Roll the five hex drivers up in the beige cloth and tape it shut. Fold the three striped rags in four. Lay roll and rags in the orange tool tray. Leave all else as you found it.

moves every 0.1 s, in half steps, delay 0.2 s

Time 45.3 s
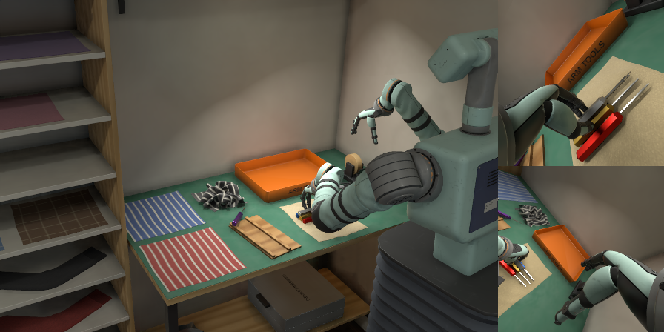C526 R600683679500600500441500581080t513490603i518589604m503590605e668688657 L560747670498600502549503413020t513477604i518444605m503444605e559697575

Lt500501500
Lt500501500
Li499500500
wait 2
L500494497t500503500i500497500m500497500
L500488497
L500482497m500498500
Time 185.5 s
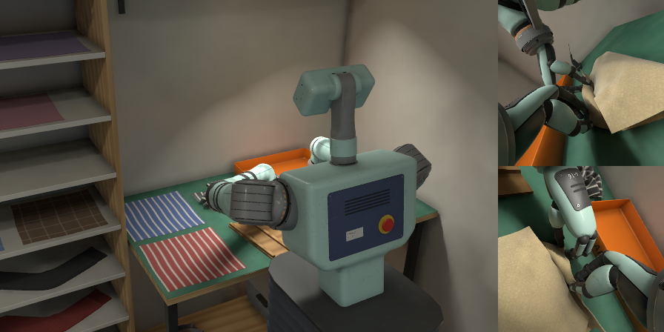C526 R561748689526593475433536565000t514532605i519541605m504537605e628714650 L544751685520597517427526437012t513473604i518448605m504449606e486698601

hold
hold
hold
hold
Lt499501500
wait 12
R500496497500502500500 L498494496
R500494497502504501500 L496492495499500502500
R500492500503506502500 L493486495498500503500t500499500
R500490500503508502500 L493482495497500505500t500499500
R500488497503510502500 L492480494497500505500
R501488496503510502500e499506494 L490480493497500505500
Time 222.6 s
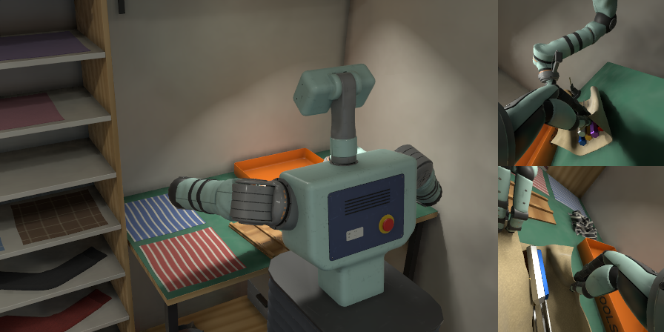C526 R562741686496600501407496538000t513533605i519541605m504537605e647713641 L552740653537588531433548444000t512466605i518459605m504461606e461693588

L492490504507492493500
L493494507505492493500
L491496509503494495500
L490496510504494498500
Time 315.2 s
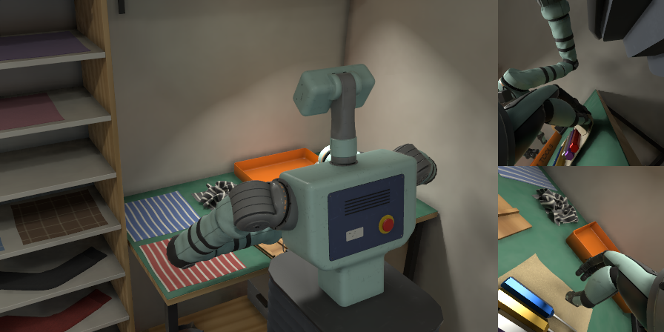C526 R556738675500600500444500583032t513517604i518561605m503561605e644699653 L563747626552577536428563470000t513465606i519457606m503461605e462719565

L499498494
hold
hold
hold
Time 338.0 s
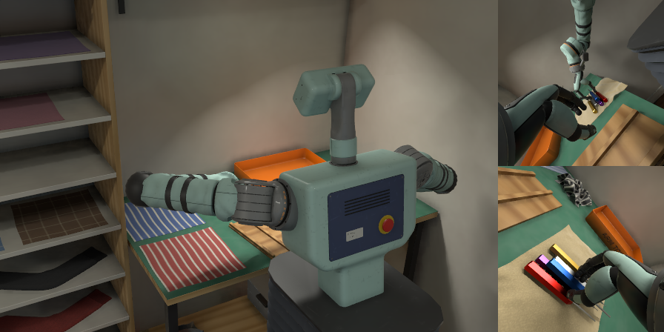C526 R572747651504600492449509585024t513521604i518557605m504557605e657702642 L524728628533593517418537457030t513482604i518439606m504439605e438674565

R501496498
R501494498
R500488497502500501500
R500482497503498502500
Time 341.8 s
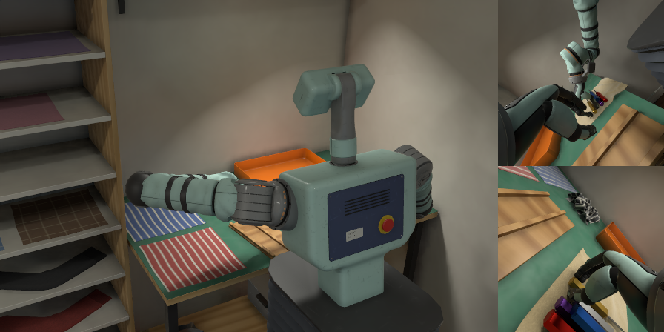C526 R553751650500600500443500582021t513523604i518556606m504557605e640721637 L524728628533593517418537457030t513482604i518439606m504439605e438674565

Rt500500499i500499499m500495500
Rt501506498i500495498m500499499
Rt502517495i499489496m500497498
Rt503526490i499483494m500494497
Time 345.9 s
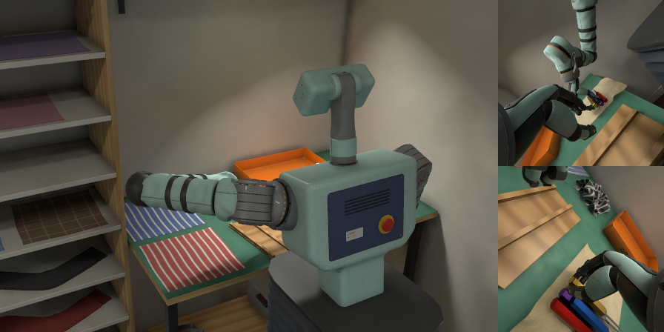C526 R554747646516597484448522582011t513527604i519550605m504552605e630721642 L524728628533593517418537457030t513482604i518439606m504439605e438674565

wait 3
R500498497
R500500497
R501500498
R501500498
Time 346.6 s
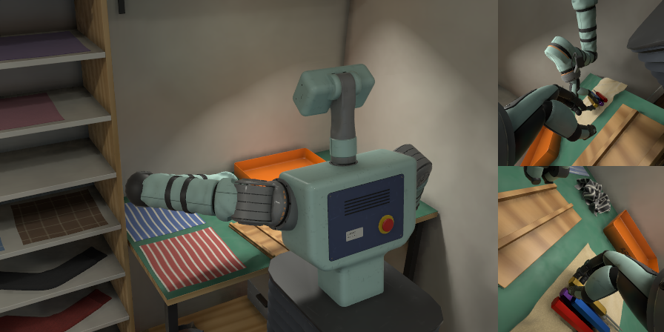C526 R554747645516597484448522582011t513527604i519550605m504552605e631722641 L524728628533593517418537457030t513482604i518439606m504439605e438674565

hold
hold
hold
Rt502514496i498491497m500496499
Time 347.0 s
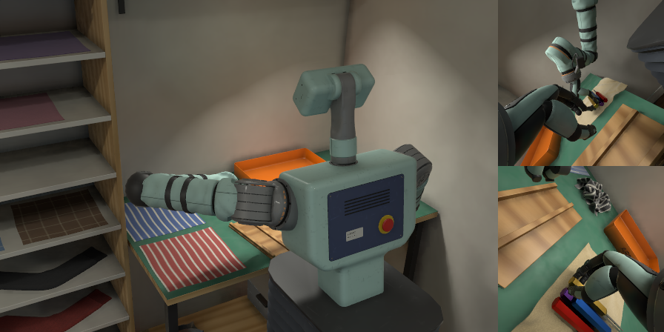C526 R554748645516597484448522582011t513527604i519550605m504552605e631722641 L524728628533593517418537457030t513482604i518439606m504439605e438674565

Rt501500500i500499500m500499500
Rt500499500i500501500m500501500
Rt500499500i501502500m500502500
Rt500499500i500502500m500503500
Rt500498500i500503500m500503500
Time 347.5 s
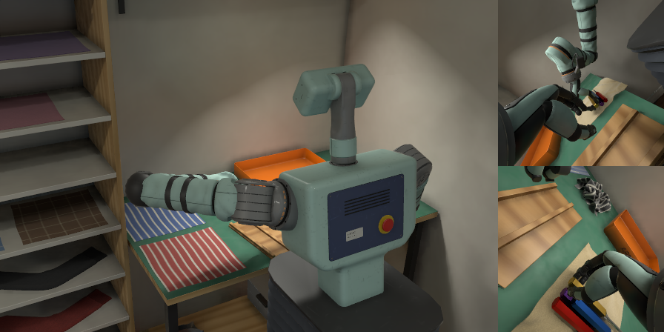C526 R554748645516597484448522582015t513524605i519551606m504552605e631722641 L524728628533593517418537457030t513482604i518439606m504439605e438674565

Rt500496500i500505500m500504500
Rt500498499m500502500
Ri499502499
Ri499501500
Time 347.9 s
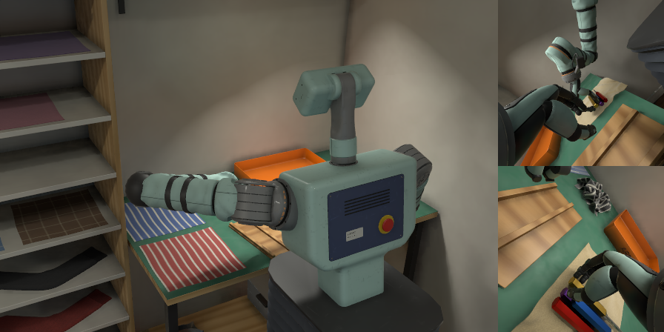C526 R554748645516597484448522582020t513522605i519555606m504556605e631722641 L524728628533593517418537457030t513482604i518439606m504439605e438674565

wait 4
R500496500
R501492498
R500488497
R500484497502500501500
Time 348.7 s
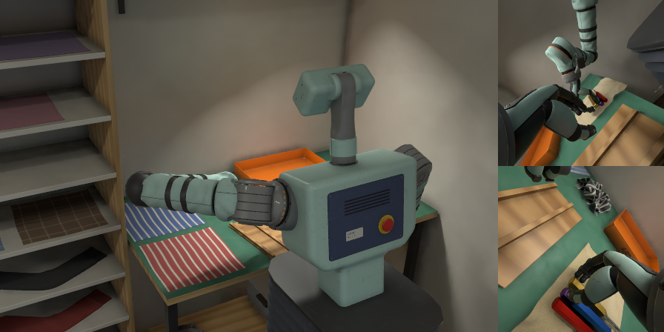C526 R554747646516597484448522582023t513521604i518557606m504557605e631722641 L524728628533593517418537457030t513482604i518439606m504439605e438674565

R501482498
R500480500500500503500
R499476509
R501472523499498502500
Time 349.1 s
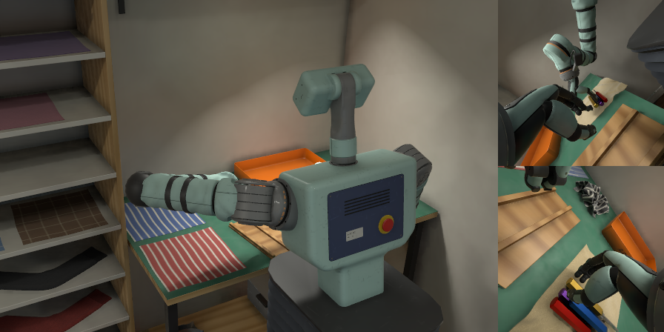C526 R554744646515598485448521582023t513521604i518557606m504557605e630721643 L524728628533593517418537457030t513482604i518439606m504439605e438674565

R502470536497496500500
R502468543494496501500
R501466547
R503466548497496500500e498482516
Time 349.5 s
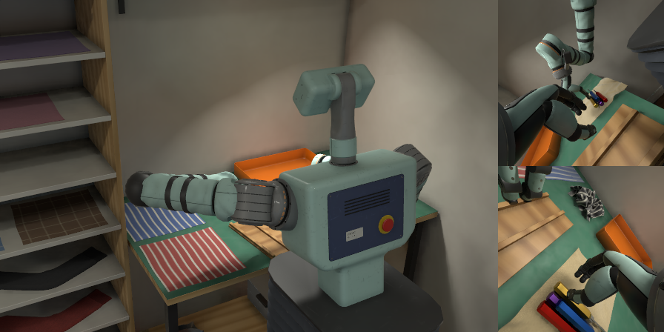C526 R554739652514597483446522581023t513521604i518557606m504557605e631716647 L524728628533593517418537457030t513482604i518439606m504439605e438674565

R503470541497496500500
R501478530
R500486517
hold
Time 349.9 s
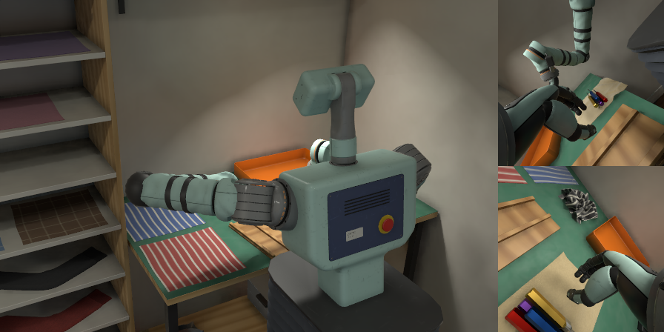C526 R554733661515597481444524579023t513521604i518557606m504557605e630712650 L524728628533593517418537457030t513482604i518439606m504439605e438674565

hold
hold
L501498498
R499498502 L500498503 B498500500
R498498506 L500496507 B496501500
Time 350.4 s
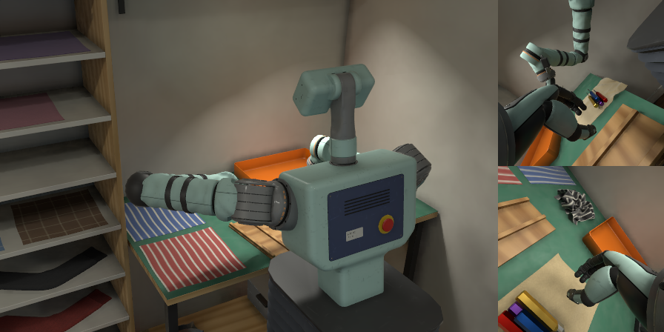C526 R554732663514597481444524579023t513521604i518557606m504557605e630711651 L524728628533593517418537457030t513482604i518439606m504439605e438674565

R500496507 L500496507 B495502500
R497496510 L499496509 B493502500
R494496515 L497498515 B491502500
R494496518 L497498518 B490503500
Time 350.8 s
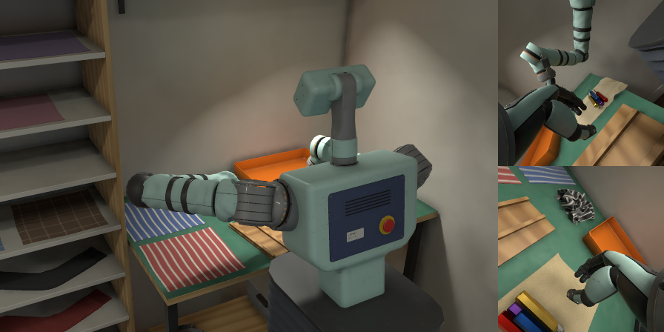C526 R554732663515597481444524579023t513521604i518557606m504557605e630711649 L524728628533593517418537457030t513482604i518439606m504439605e439675564

R497496522 L495496521 B489503500
R495496524 L494496523 B487503500
R494496525 L494496525 B486504500
R494496525e484506501 L494498525 B486504500
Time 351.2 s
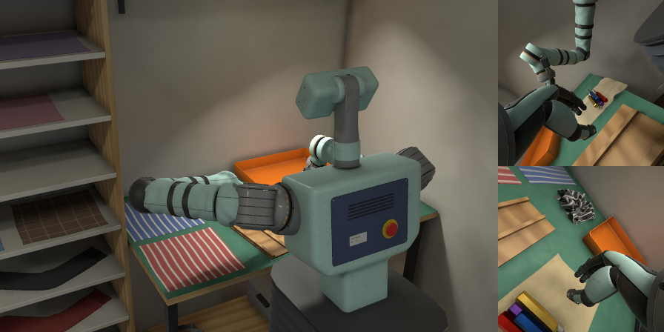C526 R554732663515597481444524579023t513521604i518557606m504557605e630711644 L523728628533593517418537457030t513482604i518439606m504439605e442678560

R492496526e483506500 L493498527 B485504500
R493498527 L494498530 B485504500
R495496528 L495496528 B485504500
R493496527 L495496528 B485504500
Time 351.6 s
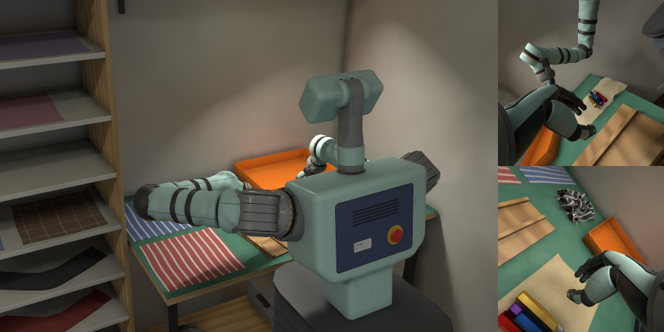C526 R554732663515597480444524579023t513521604i518557606m504557605e629711638 L524728628533593517418537457030t513482604i518439606m504439605e446680557

R493496527 L493496527 B485504500
R494498525 L494496525 B486504500
R494498525 L493498524 B487504500
R494496523 L494498523 B488504500
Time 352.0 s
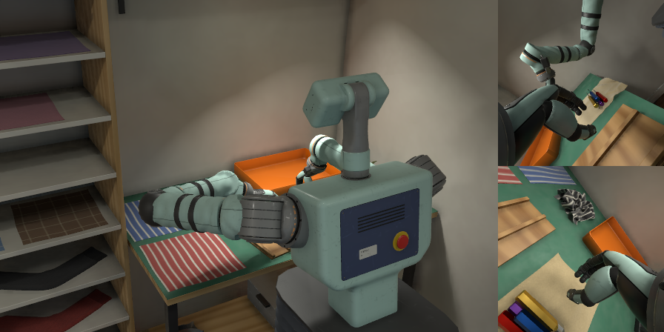C526 R554732663515597480444524579023t513521604i518557606m504557605e628710633 L524728628533593517418537457030t513482604i518439606m504439605e449682553

R494496518 L496498519 B489503500
R496496517 L497496518 B490502500
R497496515 L498496513 B491502500
R499496512 L497496510 B493502500
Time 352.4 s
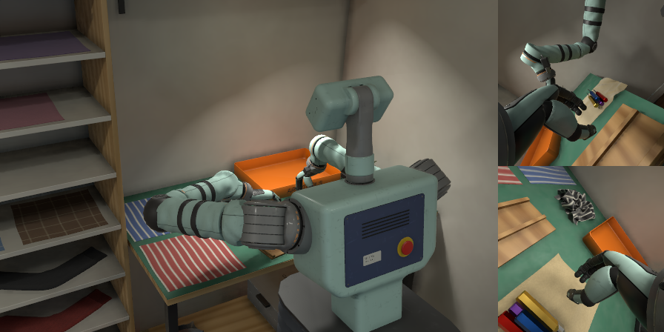C526 R554732663515597481444524579023t513521604i518557606m504557605e627710630 L524728628533593517418537457030t513482604i518439606m504439605e452684551

R498498506 L497498508 B495501500
R498498503 L499498504e503496507
L502498501500498500500
hold
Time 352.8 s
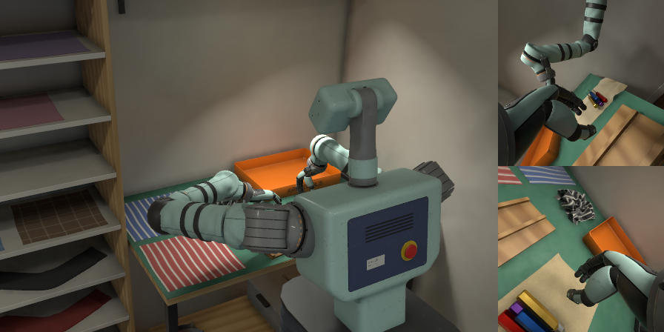C526 R554732663514597481444524579023t513521604i518557606m504557605e626709627 L524728628533593517418537457030t513482604i518439606m504439605e454684550

hold
hold
R500496500t500497501i500503500m500504501 L502498504500498500500t500497500i500504500m500503500
R498500506498500499500t500491501i500509500m500510501 L504502515500496500500t500495500i500506500m500505500
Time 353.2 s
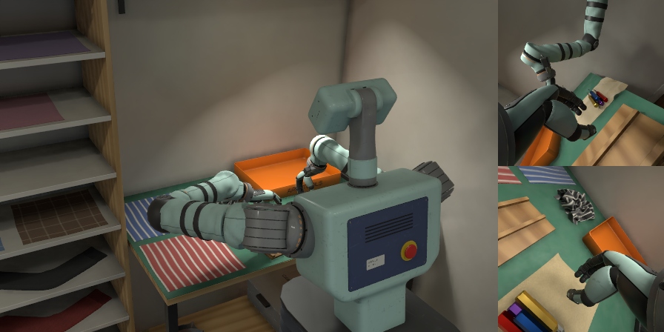C526 R554732663514597481444524579023t513521604i518557606m504557605e626709627 L524728628533593517418537457030t513482604i518439606m504439605e454683550

R496504512497500498500t500486500i500514500m500514500 L505508528501492498500i500506500m500505500
R497504515497500498500t500485500i500515500m500515500 L506512536501488498500t500496500i500506500m500505500
R497504518495500497500 L508514540503486500500t500496500i500506500m500505500
R496506519495500497500 L509512543503486500500t500496500i500506500m500505500
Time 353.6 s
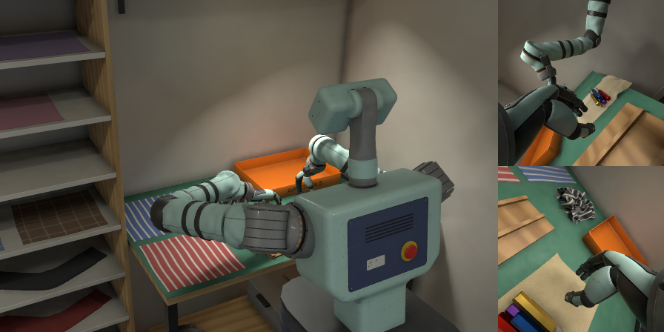C526 R554733665516597479444526579044t513511605i518568606m504568606e624708628 L525730633533593518420538453020t513477604i518445606m504444605e457685554

R493506520497500498500 L508512545503486500500t500496500i500506500m500505500
R494506518497500498500 L508514545503484500500t500496500i500507500m500505500
R496506519495500497500 L509514546504484498500t500496500i500507500m500505500
R496506519495500497500 L509514543504486498500t500496500m500505500
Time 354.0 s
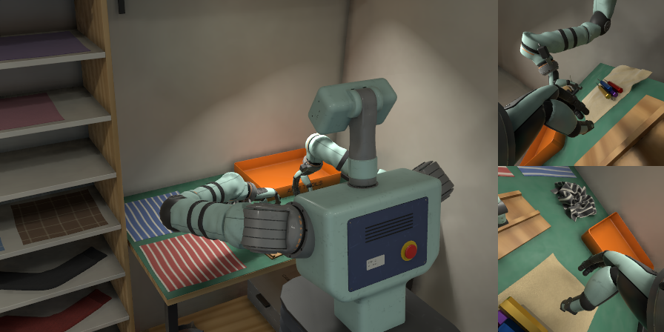C526 R553735669518595476445530578059t513504605i518576606m503575606e621707629 L526733642532592522425539446010t513473604i518451606m504449605e461687558

R498508513497500498500 L511516537503486500500t500495500m500505500
R499508509497500498500 L511518533503488500500t500495500m500504500
R500510507497500498500 L513518526503488500500t500495500
R501510506497500498500 L515520520502490501500t500497499i500501500m500501499
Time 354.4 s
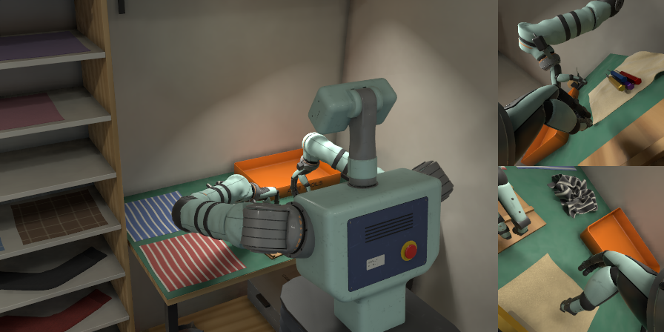C526 R552737674520594472445535576060t513503605i518576606m503576606e617705630 L528738653531591527432541439000t513469605i518459605m504456606e470691564

R502510504497500498500 L516520519502490501500t500495498i500502499m500502499e531508519
R500510503 L515520520503490500500e532510518
R500510503498500499500 L513520519503490500500i499503499e532516513
R502510501498500496500 L513520516500492500500
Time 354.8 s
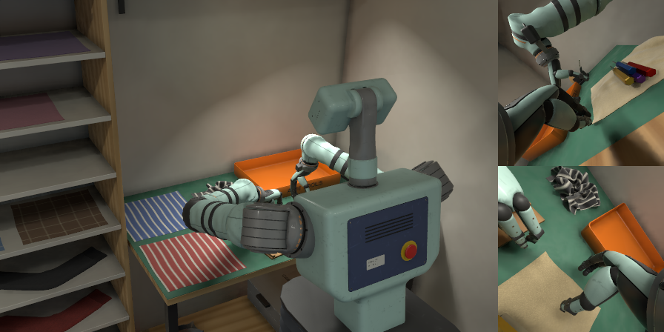C526 R552741676522592469446538575060t513503605i518576606m503576606e615705630 L532743659529591530437542434000t513466604i518458605m504459605e476693567

R502510501 L509514511500494500500
R500510500498500499500 L505512503
R500508497 L503510500502498501500t501496499i500503499
R501506496 L502506497
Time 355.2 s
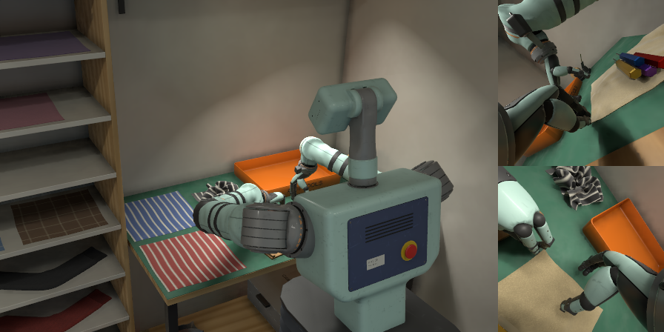C526 R553744677524591467447540574060t513503605i518576606m503576606e614705630 L534748663527591532441542431000t512466604i517458605m503459605e481696569

R502504497 L500502497
R500502497 L500500497
hold
hold
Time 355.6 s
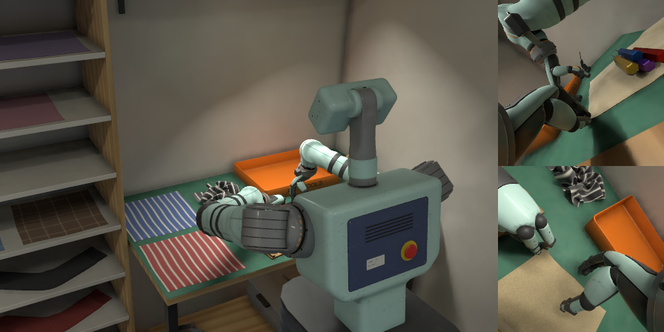C526 R553746676524591467447541574060t513503605i518576606m503576606e613706630 L534750663527591532441542431000t512466604i518458605m503459605e483698569

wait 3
L501494496
hold
L501494496
hold
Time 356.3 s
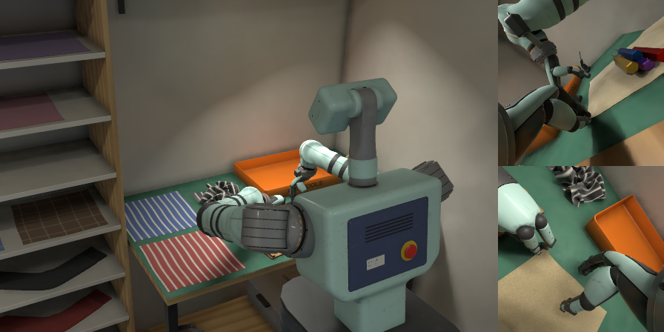C526 R553746676524591467447541574060t513503605i518576606m503576606e613706630 L534750663527591532441542431000t512466604i518458605m503459605e482698569

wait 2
L502498497
L502502497
L501504498
L501504498
L501500496t501492497i499509496m500502499
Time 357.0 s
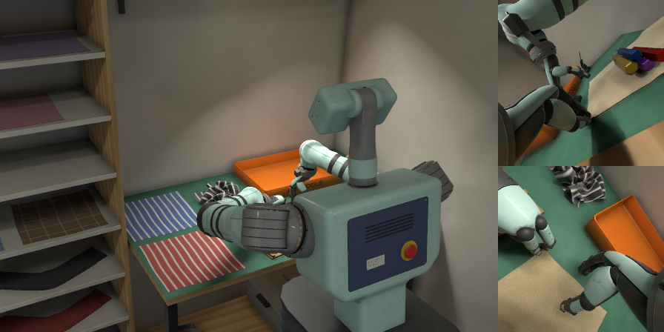C526 R553746676524591467447541574060t513503605i518576606m503576606e613706630 L534751663527591532441542431000t512466604i518458605m503459605e483698569

Lt502483493i498515493m500506497
L506498499t504475487i497520489m501509495
L509498504m501508496
L509494504m502506496
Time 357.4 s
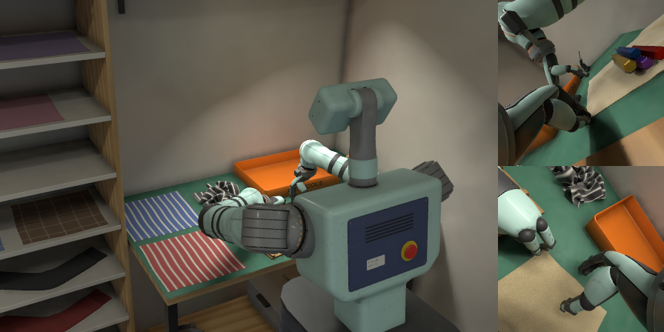C526 R553746676524591467447541574060t513503605i518576606m503576606e613706630 L534751663527591532441542431000t511464604i518460605m503460604e484699569

L510494503t505480489i497515491
L510494503m501507496
L510494503
L509496504
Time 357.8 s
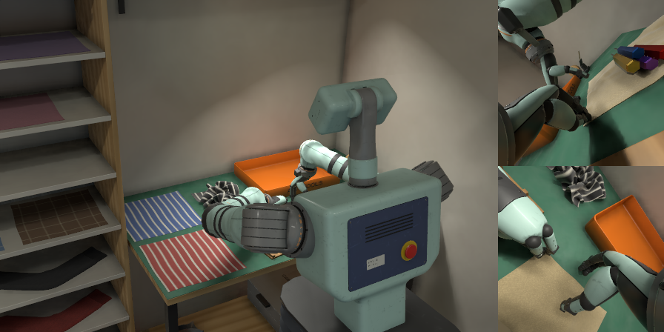C526 R553746676524591467447541574060t513503605i518576606m503576606e613706630 L537752664527591532441542431000t512460602i518463604m506460604e486699570

L511498505
L511500505
L512498504
L510496503
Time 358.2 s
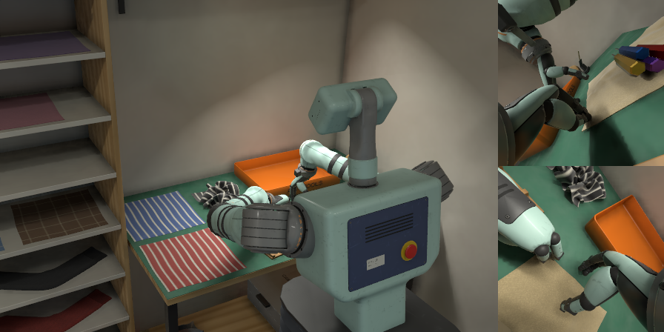C526 R553746676524591467447541574060t513503605i518576606m503576606e613706630 L539752667527591532441542431000t512460602i518463603m505460604e491700572

L509496501
L506496499
hold
hold
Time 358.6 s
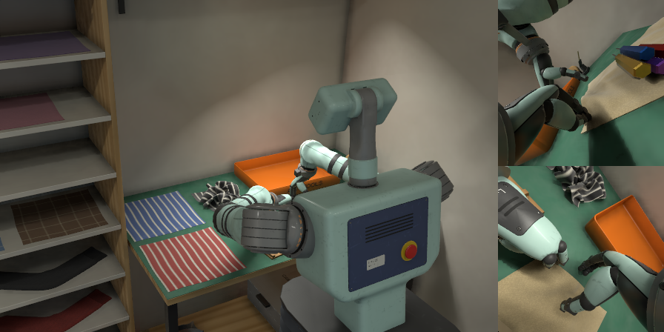C526 R553746676524591467447541574060t513503605i518576606m503576606e613706630 L541752668527591532441542431000t512460602i518463603m505460604e493700572

R502498497
R505500493
R507500490
R508500489
R509502487
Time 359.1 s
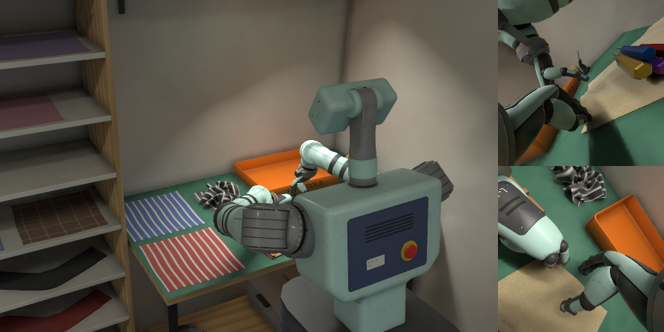C526 R553746676524591467447541574060t513503605i518576606m503576606e615707629 L541752668527591532441542431000t512460602i518463603m505460604e494700572

R509500484
R509498484
R512496484
R512496484
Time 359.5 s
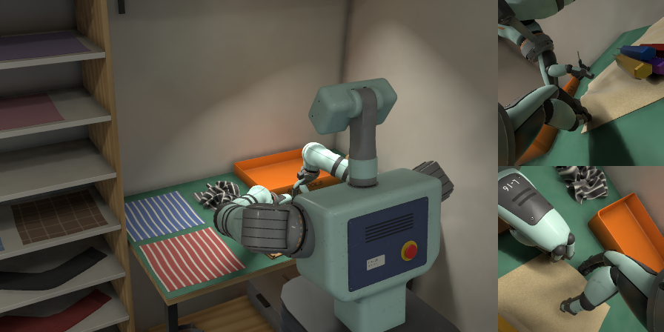C526 R555747673524591467447541574060t513503605i518576606m503576606e618708628 L541752668527591532441542431000t512460602i518463603m505460604e494700572

R510496483
R510496483
R509496484
R508498489
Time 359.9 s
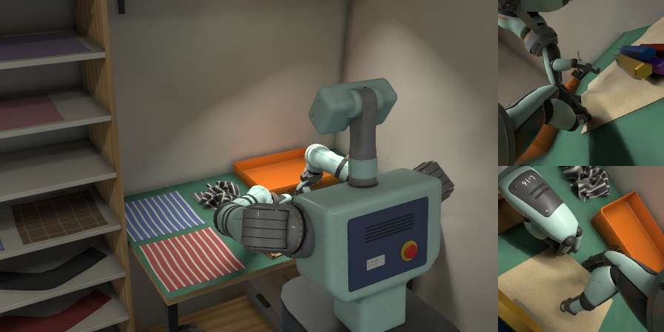C526 R557747670524591467447541574060t513503605i518576606m503576606e621709628 L541752668527591532441542431000t512460602i518463603m505460604e494700572

R507498490
Li497515492
hold
hold
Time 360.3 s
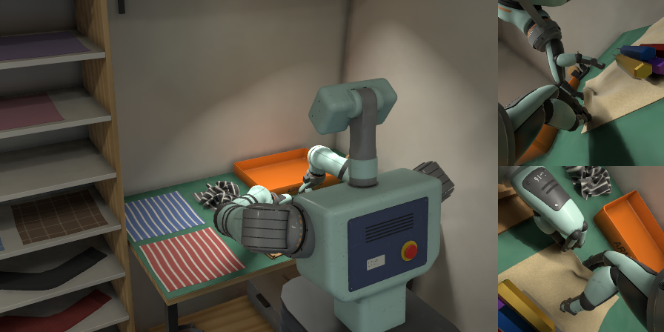C526 R559747668524591467447541574060t513503605i518576606m503576606e624710627 L541752668527591532441542431000t512460602i518463603m505460604e494700572

hold
R500494497 L501494496
R500492497 L499490494
R501488496502498501500 L496488495
R501486496 L496486492501500498500
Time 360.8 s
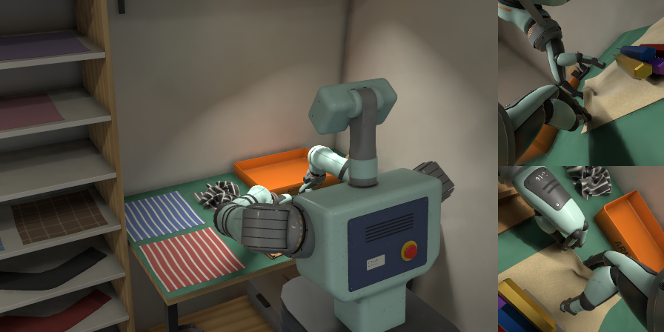C526 R559747668524591467447541574060t513503605i518576606m503576606e623710627 L541752668527591532441542431000t512461602i518463604m505460604e493700572

R501486496 L494482488
R502486494 L490480486
R502486494 L489480480500502500500
R503486495 L489482475498504499500
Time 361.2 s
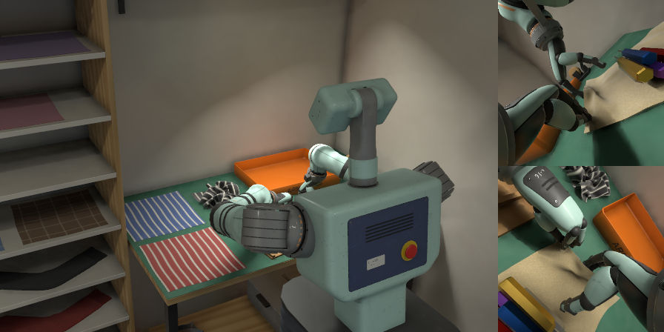C526 R560745668524592468446540574060t513503605i518576606m503576606e624710627 L540749667527590533442543431000t512461602i518464603m505460604e488698572

R503484495 L486482471498506499500
R503484495 L486480471500506500500
R502486494 L486478471500506500500
R502486494 L486478468500508500500
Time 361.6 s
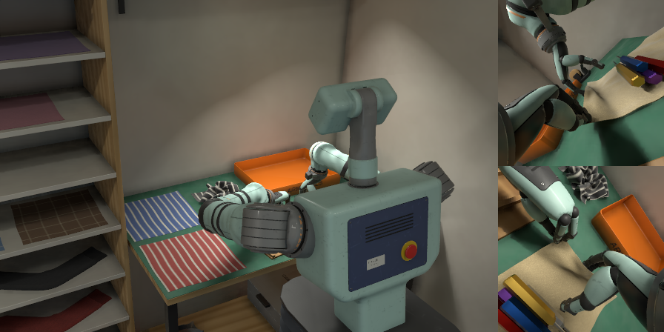C526 R560743667524592468446540574060t513503605i518576606m503576606e626709628 L537746662529591531440542433000t512461602i518464604m505460604e480695569

R505486493 L489478463500510500500
R506486492502500501500 L490478459500510500500
R506486492 L492476455500510500500t504481490i498512493m499506496
R506486492503500500500 L494474454500512497500t502488494i499506497m498504498e468490480
